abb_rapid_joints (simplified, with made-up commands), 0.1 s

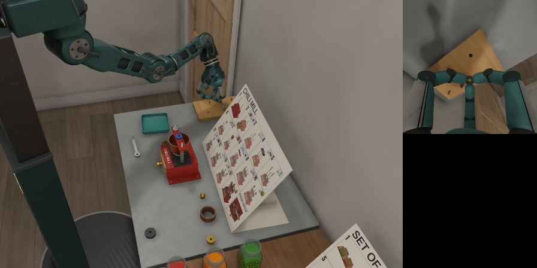R joints -9 48 50 -40 -100 -91, 624 16 68, -1 0 -100, -6 100 0, 14, tips 0 -16 136, 13 8 136, -13 7 136. Torso joints 683. Base. Camera -182 -985 1025, 45 59 -67, 81 -58 3
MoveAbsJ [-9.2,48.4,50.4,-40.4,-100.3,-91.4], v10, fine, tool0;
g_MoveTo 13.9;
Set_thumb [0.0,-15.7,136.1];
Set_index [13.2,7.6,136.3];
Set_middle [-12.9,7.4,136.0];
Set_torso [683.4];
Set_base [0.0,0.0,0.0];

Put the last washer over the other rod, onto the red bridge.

MoveAbsJ [-9.2,47.9,51.6,-40.5,-100.7,-91.7], v200, fine, tool0;
g_MoveTo 0.0;
Set_thumb [0.0,-13.0,133.9];
Set_index [9.2,4.6,133.3];
Set_middle [-9.9,4.4,134.0];
Set_base [-38.7,0.0,0.0];
